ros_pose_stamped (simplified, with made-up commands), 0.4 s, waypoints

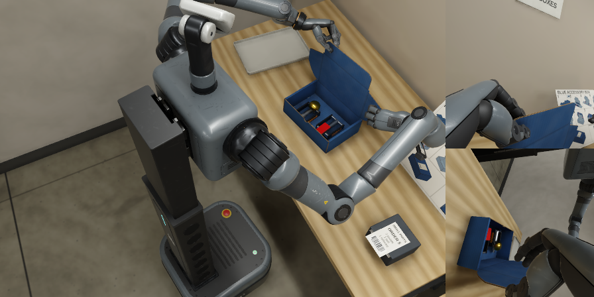R 589 -197 1030, 53 55 -64, -72 69 0, 40, tips 17 18 123, 26 75 125, 6 75 124, -15 76 121. L 626 101 1095, 3 -80 -60, -94 19 -29, 3, tips 17 -34 125, 24 -54 126, 6 -53 125, -13 -40 66. Base. Camera -283 -660 2219, 27 47 -84, 83 -55 -5
right_pose: {position: {x: 0.5890, y: -0.1966, z: 1.0299}, orientation: {x: -0.354, y: 0.834, z: 0.167, w: 0.389}}
right_gripper: {position: 0.0400}
right_thumb: {thumb_x: 0.0170, thumb_y: 0.0185, thumb_z: 0.1234}
right_index: {index_x: 0.0261, index_y: 0.0746, index_z: 0.1245}
right_middle: {middle_x: 0.0056, middle_y: 0.0753, middle_z: 0.1245}
right_ring: {ring_x: -0.0152, ring_y: 0.0756, ring_z: 0.1208}
left_pose: {position: {x: 0.6261, y: 0.1010, z: 1.0953}, orientation: {x: 0.515, y: -0.731, z: 0.374, w: 0.245}}
left_gripper: {position: 0.0026}
left_thumb: {thumb_x: 0.0168, thumb_y: -0.0341, thumb_z: 0.1245}
left_index: {index_x: 0.0240, index_y: -0.0536, index_z: 0.1258}
left_middle: {middle_x: 0.0056, middle_y: -0.0529, middle_z: 0.1248}
left_ring: {ring_x: -0.0131, ring_y: -0.0402, ring_z: 0.0662}
base: {forward: 0.0000, left: 0.0000, turn_left: 0.000}

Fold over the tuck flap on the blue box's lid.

right_pose: {position: {x: 0.5891, y: -0.1967, z: 1.0298}, orientation: {x: -0.354, y: 0.834, z: 0.167, w: 0.389}}
right_gripper: {position: 0.0402}
right_thumb: {thumb_x: 0.0171, thumb_y: 0.0180, thumb_z: 0.1234}
right_index: {index_x: 0.0261, index_y: 0.0741, index_z: 0.1248}
right_middle: {middle_x: 0.0056, middle_y: 0.0754, middle_z: 0.1244}
right_ring: {ring_x: -0.0156, ring_y: 0.0754, ring_z: 0.1208}
left_pose: {position: {x: 0.6111, y: 0.1016, z: 1.0905}, orientation: {x: 0.453, y: -0.745, z: 0.465, w: 0.152}}
left_gripper: {position: 0.0000}
left_thumb: {thumb_x: 0.0189, thumb_y: -0.0529, thumb_z: 0.1175}
left_index: {index_x: 0.0229, index_y: -0.0435, index_z: 0.1214}
left_middle: {middle_x: 0.0056, middle_y: -0.0485, middle_z: 0.1206}
left_ring: {ring_x: -0.0131, ring_y: -0.0402, ring_z: 0.0619}
